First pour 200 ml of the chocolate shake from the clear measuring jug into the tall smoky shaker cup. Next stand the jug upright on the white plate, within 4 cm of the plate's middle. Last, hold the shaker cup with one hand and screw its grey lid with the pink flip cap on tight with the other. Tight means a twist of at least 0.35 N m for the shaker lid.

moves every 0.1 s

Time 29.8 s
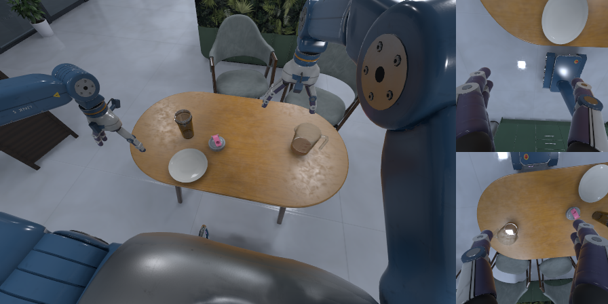C557 R552604363499600499403499525126t500425646i512574647m488574647e546522280 L413629343497600495598501478126t500575645i512426647m488426647e376551271

R498499496 L494498489499500500500
L493498488
L494499493500499499500
R498500497500499500500 L497501502505499500500
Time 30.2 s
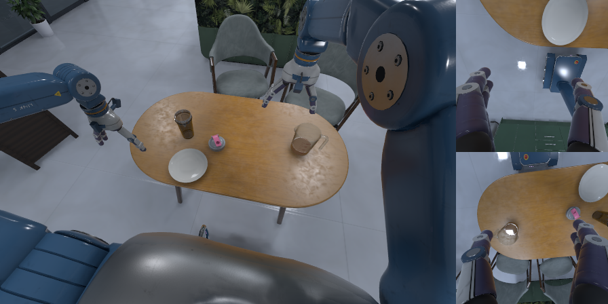C557 R552604363499600499403499525126t500425646i512574647m488574647e546521280 L414629344497600497598502478126t500575645i512426647m488426647e377549272

L500501511509500500500
L504502520512501500500
L508502528515502499500
L514503535518503498500
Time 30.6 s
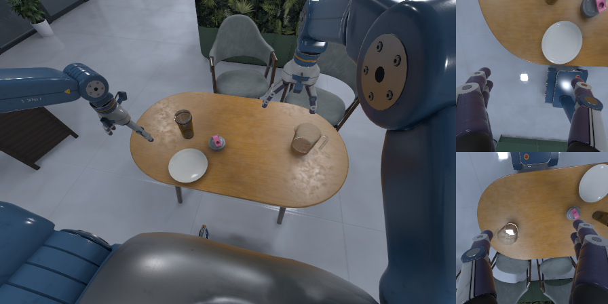C557 R552604363499600499403499525126t500425646i512574647m488574647e546522280 L417631357497599515597506477126t500575645i512426647m488426647e383540277

L521502540520506497500
L530502542521508496500
L539502541521510494500
L548503537521514492500
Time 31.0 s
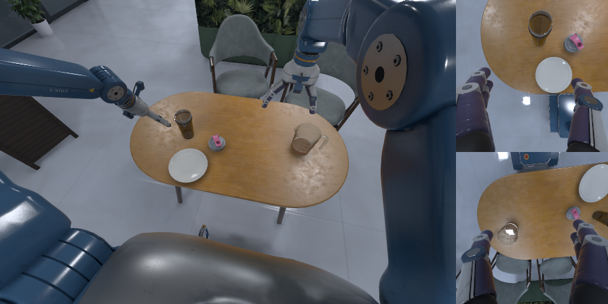C557 R552604363499600499403499525126t500425646i512574647m488574647e546522280 L431632377506591541594508468126t500575645i512426647m488426647e399529288

L557504528520516490500
L563506519518516488500
L562506512516516487500
L561505507515515488500
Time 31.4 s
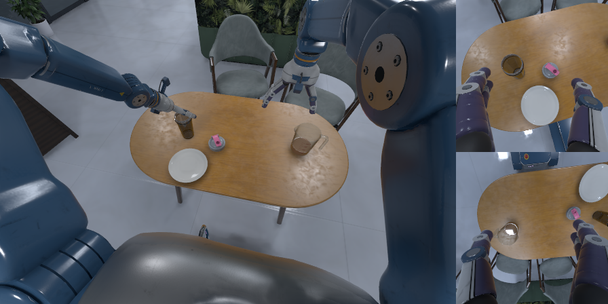C557 R552604363499600499403499525126t500425646i512574647m488574647e545522280 L456633390530578556586504449126t500575645i512426647m488426647e417526300

L556505499513513488500
L549504495510512489500
L538503493507510491500
L525502493504507494500
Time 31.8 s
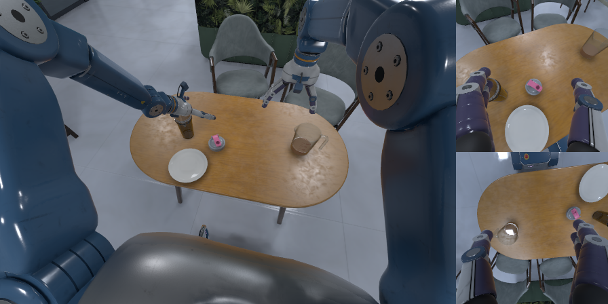C557 R552604363499600499403499525126t500425646i512574647m488574647e545522280 L475634390547566558577501437126t500575645i512426647m488426647e430527307

L512501494502504496500
L503500496
hold
hold
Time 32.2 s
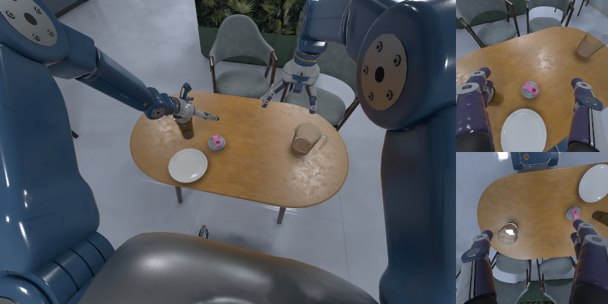C557 R552604363499600499403499525126t500425646i512574647m488574647e546522280 L477635390550565557576499435126t500575645i512426647m488426647e432528309

L499499496
L499500496
R498503496e512526520 L499504496e515516511
R498508496e512531520 L499509496e515521512
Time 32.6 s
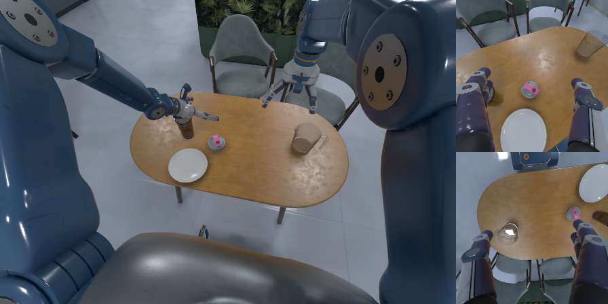C557 R552604363499600499403499525126t500425646i512574647m488574647e546521280 L477635390550565557576499435126t500575645i512426647m488426647e432528309

R498514497e512537520 L499514497e515526511
R498518497e512541520 L499518497e515530511
R498523497e512544520 L499523497e515535512
R498526497e512545520 L499526496e515537513
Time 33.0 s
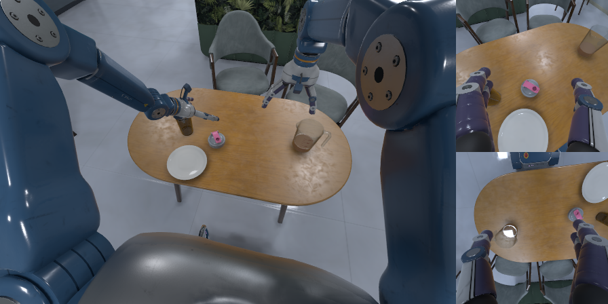C557 R552605363499600499403499525126t500425646i512574647m488574647e546521280 L477636390550565557576499435126t500575645i512426647m488426647e432528309

R498526497e512545520 L499526496e515537513
R498524496e512545519 L499524496e515535512
R499520497e512542518 L499520497e514533511
R499518496e512541518 L499519496e514532510
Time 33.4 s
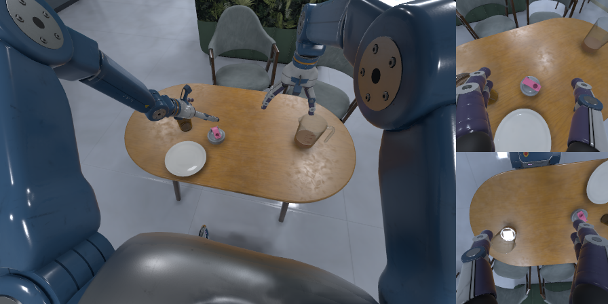C557 R552606363499600499403499525126t500425646i512574647m488574647e546521281 L477637390550565558576499435126t500575645i512426647m488426647e433529310

R499519496e512542518 L499520496e514533510
R499520497e512543518 L499521496e514534511
R498520497e512543518 L499521497e514533511
R498520497e511542518 L499520497e514533510
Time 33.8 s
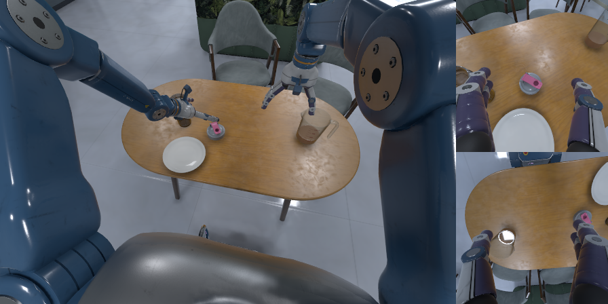C557 R552606364499600499403499525126t500425646i512574647m488574647e546521281 L477636390550565558576499435126t500575645i512426647m488426647e433529310

R498520497e511542518 L499521497e514533510
R499520497e511542518 L499520496e514533510
R499519497e511541518 L500519496e514532510
R499520497e511541518 L500520497e514532510
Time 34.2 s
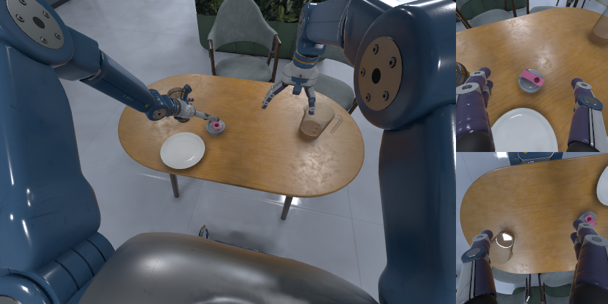C557 R552606364499600499403499525126t500425646i512574647m488574647e546521282 L477636391550565558576499435126t500575645i512426647m488426647e433528310

R499520497e511541517 L499521497e513533510
R499519497e511541517 L499520497e513532510
R498519497e511541517 L499520497e513532510
R498519497e510541517 L499520496e513532510
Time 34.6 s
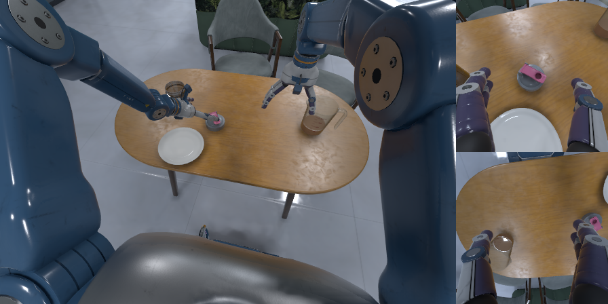C557 R552606364499600499403499525126t500425646i512574647m488574647e546523282 L477636391550565558576499435126t500575645i512426647m488426647e433530310

R498521497e510541517 L499521496e513533510
R499520497e510540517 L499520497e513532510
R499519497e511540517 L499519497e513531509
R499519497e511540517 L500520497e513532509
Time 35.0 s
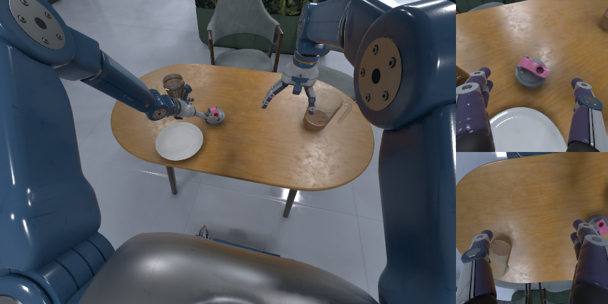C557 R552606364499600499403499525126t500425646i512574647m488574647e546523282 L477636391550565558576499435126t500575645i512426647m488426647e433530311

R499518497e510540516 L500519497e512531509
R499515497e510539516 L499515497e511529507
R499511497e510535515 L499510497e510524507
R498505497e510528516 L499505497e511518508
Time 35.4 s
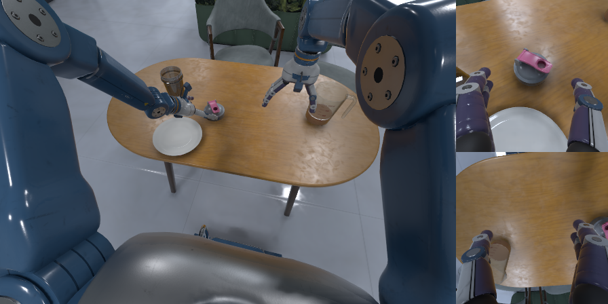C557 R552604364499600499403499525126t500425646i512574647m488574647e547522282 L478634391550565558576499435126t500575645i512426647m488426647e433528310

hold
hold
hold
R500500497 L500502498t500499500i500501500m500501500
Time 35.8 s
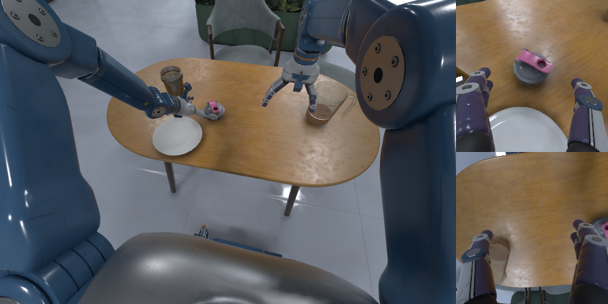C557 R552604364499600499403499525126t500425646i512574647m488574647e546522282 L478635391550565558576499435126t500575645i512426647m488426647e433529310

R502500498501503502500 L504506503t500495500i500505500m500505500
R506500499501506503500 L510512508501499500500
R514500502502513506500 L516520515t500495500i500505500m500505500
R521500504502519508500 L519525519t500496500i500504500m500504500
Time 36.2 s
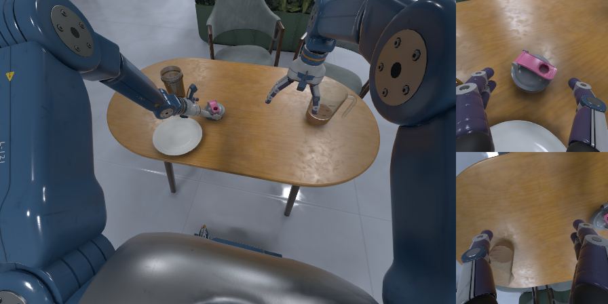C557 R556604366493600502408493537126t500425646i512574647m488574647e550522283 L482641397550564558576500435120t500569646i512432647m488432647e440533314

R527501505502524511500 L518523517t500496500i500505500m500505500
R530501506502527513500 L514516512i500504500m500504500
R531500506502529513500 L509510507t500497500i500504500m500504500
R532499506502530513500 L506506503t500492500i500509500m500509500
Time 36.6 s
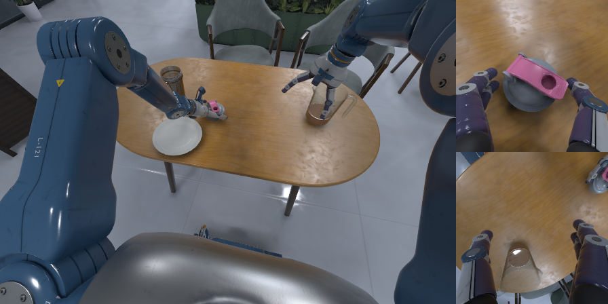C557 R568605369478597510431478569126t500425646i512574647m488574647e564522283 L487647402550564558576500435111t500565646i512437647m488437647e449541319

R531500506501529513500 L502503500t500490500i500511500m500511500
R531501506500529514500 L500501498t500491500i500511500m500511500
R530500506499529514500 Lt500493500i500511500m500511500
R530500506498529514500 Lt500494500i500511500m500512500
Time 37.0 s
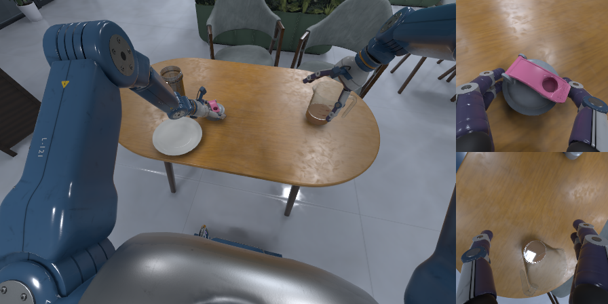C557 R580605373465591521470468590126t500425646i512574647m488574647e578525282 L488648403549564559576500435088t500555646i512451647m488448647e450542320

R530501505498528514500 Lt500494500i500511500m500512500
R531501506498529514500 Lt500503500i500499500m500501500
R530500506497528514500 Lt500498501i500501500m500502501
R529500506497528515500 Lt500493501i500503500m500505500
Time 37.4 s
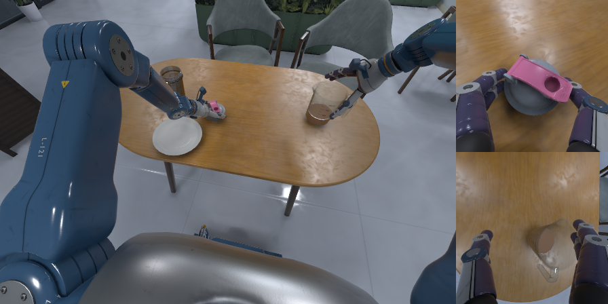C557 R593605377457585532514471595126t500425646i512574647m488574647e589529281 L488648403549564559576500435087t500556646i512453647m488450647e450542320

R529501505496528515500 Lt500490501i500506500
R530501505496528516500 Lt500488500i500510500m500510500
R529500505496528516500 Lt500488500m500511500
R529500505496527516500
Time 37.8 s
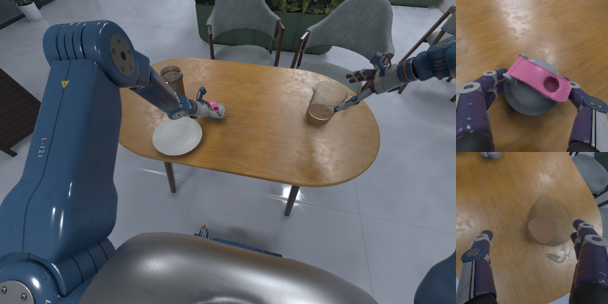C557 R605606381454577545555485582126t500425646i512574647m488574647e598534280 L488648403549564559576500435084t500554646i512454647m488450647e449542320

R525500504496524514500 Li500510499
R522501503497521512500
R515500502498516509500
R510499500499510506500
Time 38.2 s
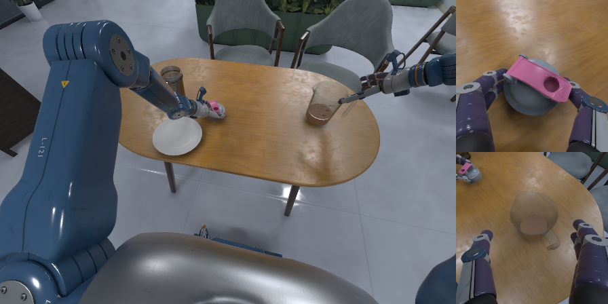C557 R613606384455572553576499565126t500425646i512574647m488574647e603539279 L488648403549564559576500435084t500554646i512455647m488451647e449542320

R504499498500505503500
hold
hold
hold
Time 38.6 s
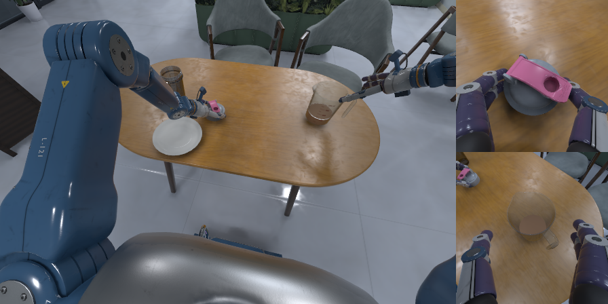C557 R614606384455571554577501563126t500425646i512574647m488574647e604539279 L488648403549564559576500435084t500554646i512455647m488451647e450542320

hold
hold
R499498496
hold
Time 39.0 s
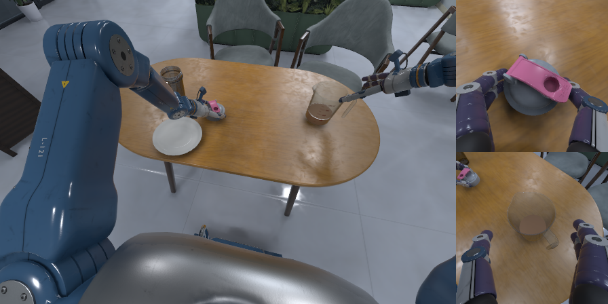C557 R614606384455571554577500563126t500425646i512574647m488574647e603539279 L488648403549564559576500435084t500554646i512455647m488451647e450542320

hold
hold
L500497497
L501495496
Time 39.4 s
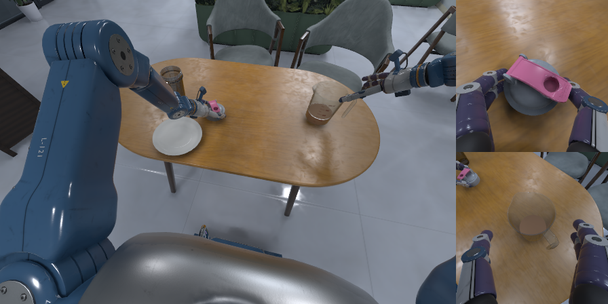C557 R614606384455571554577500563126t500425646i512574647m488574647e603539279 L488647403549564558576500435084t500554646i512455647m488451647e450542319

L506491494500503500500
L513489491500506500500
L523490487500510500500
L532493483500513500500
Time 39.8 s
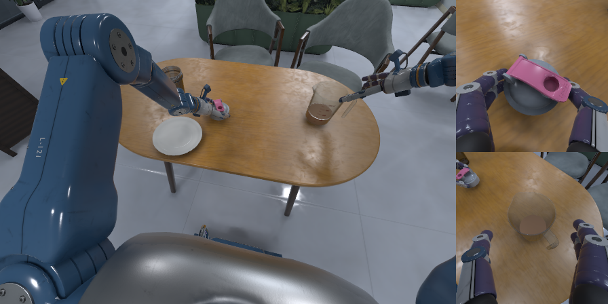C557 R614606384455571554577500564126t500425646i512574647m488574647e604539279 L495644400555565553570500428084t500554646i512455646m488451647e452539318

L540496481500517500500
L543498480500519499500
L544499479500520499500
L544499478501519499500
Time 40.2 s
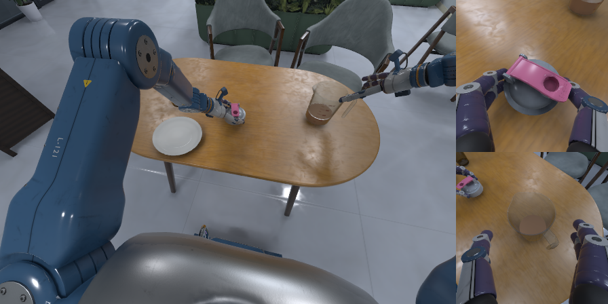C557 R614606384455571554577500563126t500425646i512574647m488574647e603539279 L510644394565565539552500414084t500554646i512455646m488451647e461540318

L544499479501519499500
L544499478500519499500
L544499478500520500500
L545498479500520499500
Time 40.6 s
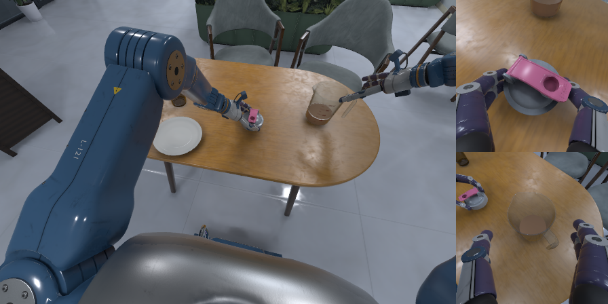C557 R614606384455571554577500563126t500425646i512574647m488574647e603539279 L528644386573565521527501404084t500554646i512455646m488451647e471544317

L544498479500519499500
L544498479500519499500
L544498478500519499500
L541499479500518499500
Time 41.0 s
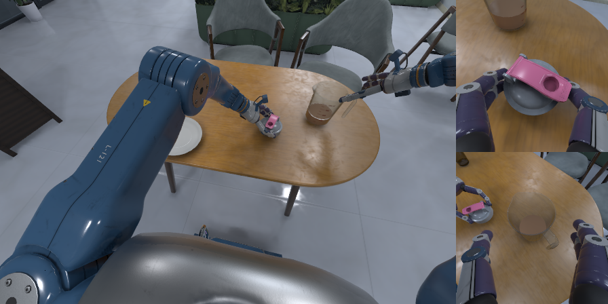C557 R614606384455571554577500563126t500425646i512574647m488574647e603539279 L547644378576564500500500400084t500554646i512455646m488451647e481551316

L535501482500515499500
L526504485500512499500
R499499496 L515506489500507499500
L507507492500503499500
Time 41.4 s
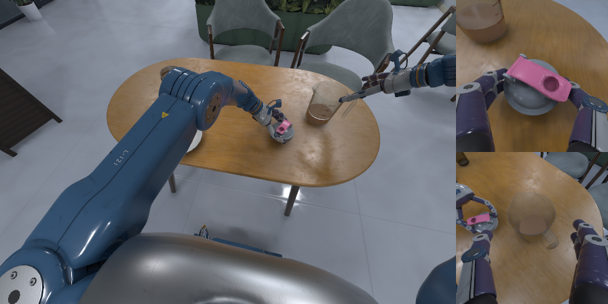C557 R614606384455571554577500563126t500425646i512574647m488574647e603539279 L559646373575564487483500402084t500554646i512455646m488451647e486560316

L502504494500501499500
L500501495t500492500i500506500m500508500
L499499495t500497500i500502500m500503500
Lt500501500i500499500m500499500
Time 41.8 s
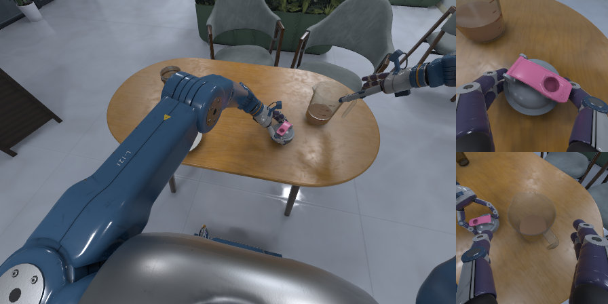C557 R614606384455571554577500563126t500425646i512574647m488574647e603539279 L559648373575564486482500402085t500555646i512455646m488450647e486563316

Lt500503500i500497500m500497500
Lt500505500i500495500m500495500
Lt500513500i500479500m500484500
Lt500510499i500477499m500482499
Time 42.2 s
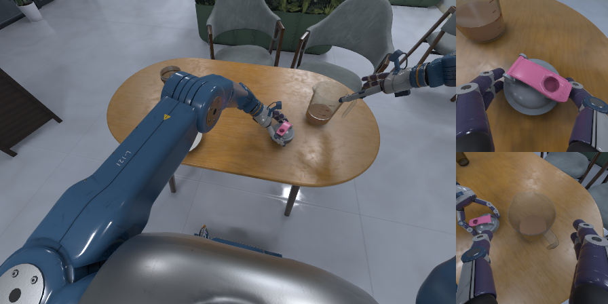C557 R614606384455571554577500564126t500425646i512574647m488574647e603539279 L559648373575564486482500402104t500564646i512443647m488441647e486563316

Lt500505499i500485499m500482498
Li500497500m500492499
Lt500499500i500503500m500502500
Lm500506501
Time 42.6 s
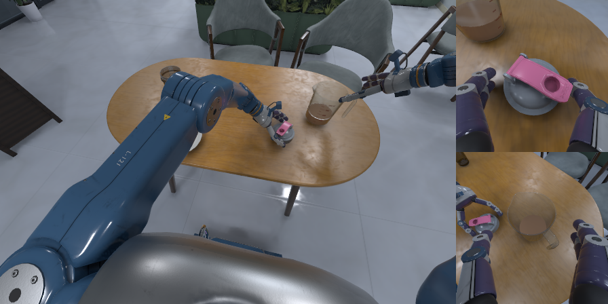C557 R614606384455571554577500564126t500425646i512574647m488574647e603539279 L559648373575564486482500402115t500565645i512435646m488431646e486563316

hold
hold
hold
Lm500501500
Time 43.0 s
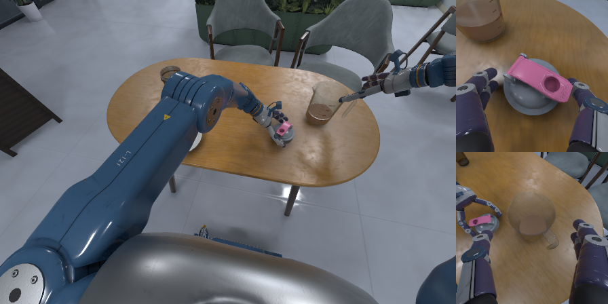C557 R614606384455571554577500564126t500425646i512574647m488574647e603539279 L559648373575564486482500402113t500566645i512436646m488435646e486563316

hold
L499497494
hold
hold
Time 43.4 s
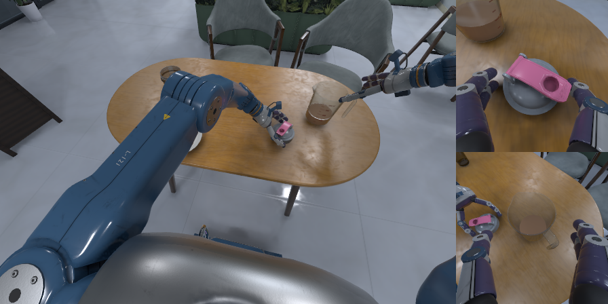C557 R614606384455571554577500564126t500425646i512574647m488574647e603539279 L559648373575564486482500402112t500565645i512436646m488436646e486562316

hold
R496504500 L496493496
R491511505 L491489497i500499500
R485519511500499500500 L483481499
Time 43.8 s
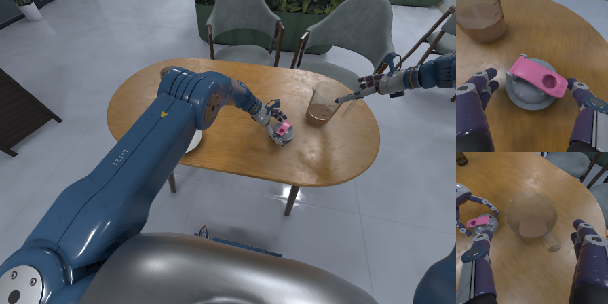C557 R611609386455571554577501564126t500425646i512574647m488574647e602540281 L557646373575564487482500402112t500565645i512436646m488436646e486560316

R481524515 L476475500500499499500t500501500i500498500m500498500
R479527514499499500500 L471468504501497497500
R481524510499499500500 L470467508501493494500t500503500i500498500m500497500
R484518505 L472469511502488491500
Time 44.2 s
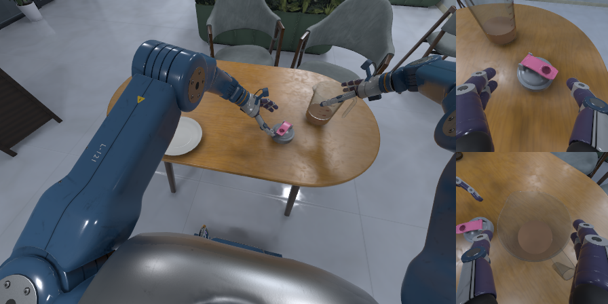C557 R604620393453572552575502566126t500425646i512574647m488574647e598551288 L545633377580560493490502401117t500567645i512434646m488433646e480549316

R488514502 L475473515503483488500t500503500i500497500m500498500
R491509499 L479481516504481486500
R493508497t500505500m500494500 L479487518504479484500t500502500i500497500m500498500
R494506494t500512500m500488500 L479494518504478483500
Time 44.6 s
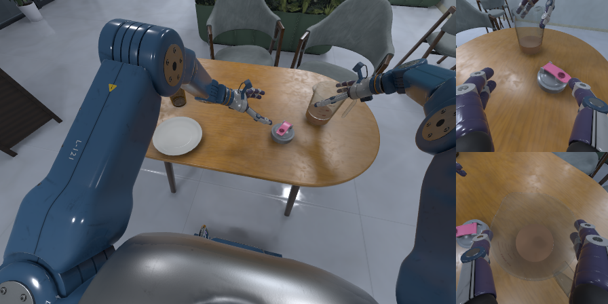C557 R602622396454571553576501565126t500428646i512575646m488570647e596556291 L537626385588543519518507402122t500570645i512431646m488431646e472541316

R495504492499500501500 L480500519504477484500t500502500i500498500m500498500
Rt500510500m500490500 L480506518504477484500m500498500
Rt500507500m500503500 L481511518504477484500
Rt500509503i500488504m500490502 L482515517504479485500
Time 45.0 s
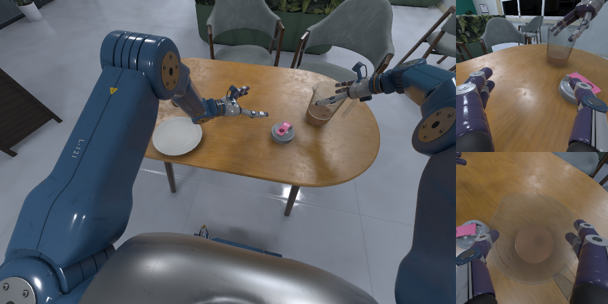C557 R602623397453571553575501566116t500437646i512575646m488565647e596557291 L528629394584521549550504413126t500572645i512429646m488429646e468545318

Rt500524504i500476506m500477503 L484516514504482488500
Rt500537501i500465506m500463501 L489512509503487491500
Rt500538500i500471505m500466501 L494508505502491494500
Rt500540499i500473504m500465500 L497503501
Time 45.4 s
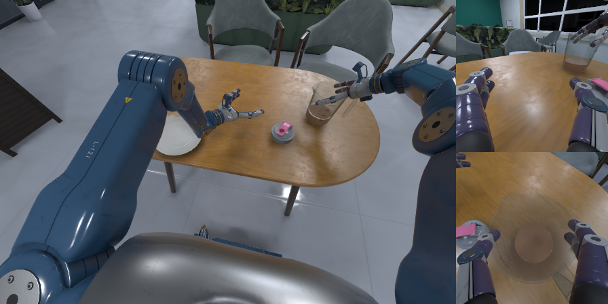C557 R602622397453571553575501566109t500438647i512566648m488563647e596557291 L524634399577510563564501423126t500572645i512429646m488429646e469554321

Ri500476504m500465500
Rt500539499 L500499498
hold
hold
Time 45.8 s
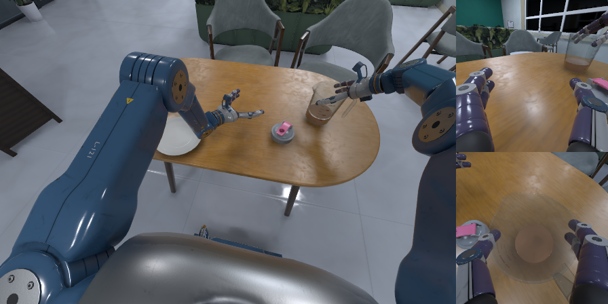C557 R602622397453571553575501566109t500438646i512567648m488563647e596557291 L524634399577510564564501423126t500572645i512429646m488429646e470555321

hold
R495503488
L501498497500500499500
R496503488
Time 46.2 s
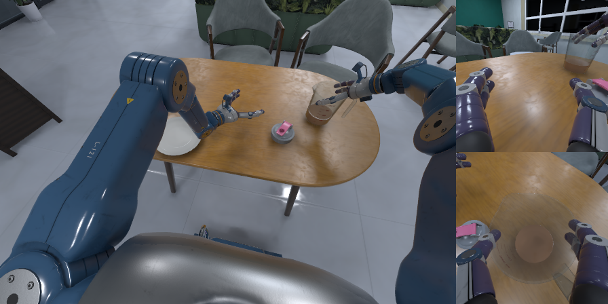C557 R602622396454571553575501566109t500439646i512567648m488563647e596556291 L524634399577510564564500423126t500572645i512429646m488429646e470555321

hold
hold
hold
R495500489
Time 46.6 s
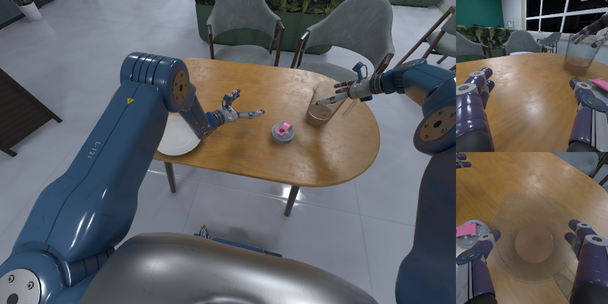C557 R602622396453571553575501566109t500439646i512567648m488563647e596556291 L524634399577509564564500423126t500572645i512429646m488429646e470555321

R494497489
R490492492499502500500
R483489495500503500500m500463500
R472487501500505500500
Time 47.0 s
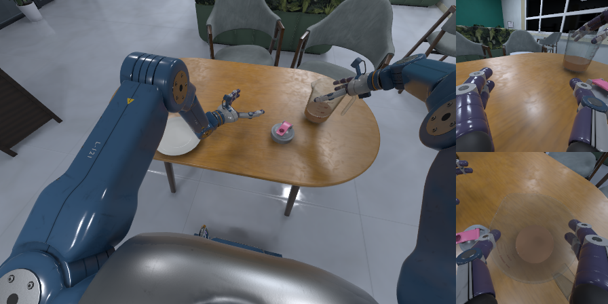C557 R598619398455571554577500563109t500439646i512567648m488563647e594552290 L524634399577509564564500423126t500572645i512429646m488429646e470555321

R462489507500508500500 L499498498
R453493512500510500500
R447497513500510500500
R446496514501510500500
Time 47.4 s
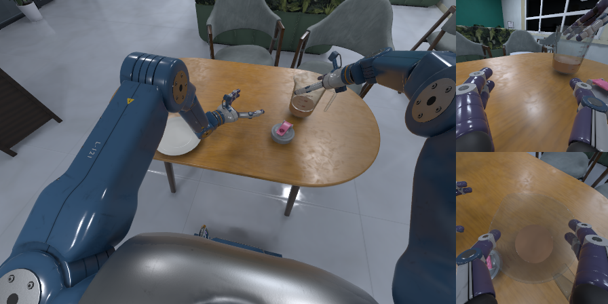C557 R583617403462572559584501554109t500439646i512567648m488563647e583544292 L524634399577509564564500423126t500572645i512429646m488429646e470555321

R445496514501510500500
R445497514501510500500
R446497514501510500500
R450498512501509500500
